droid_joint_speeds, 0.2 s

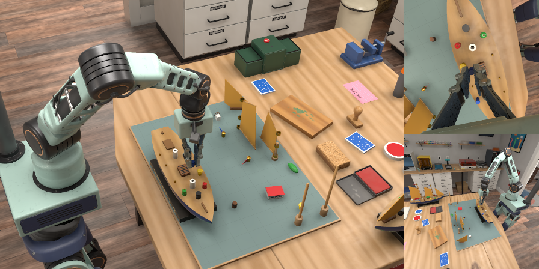R joints -109 -36 -108 127 -47 51 130, 391 -70 159, 0 -1 -100, -99 15 0, 11. Torso joints 442. Base. Camera -90 -999 1254, 35 64 -69, 89 -46 3

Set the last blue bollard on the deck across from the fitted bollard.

[-0.27, 0.27, 0.20, 0.39, 0.15, -0.23, 0.55, 1.00, 0.002, 0.000, 0.000, 0.00]
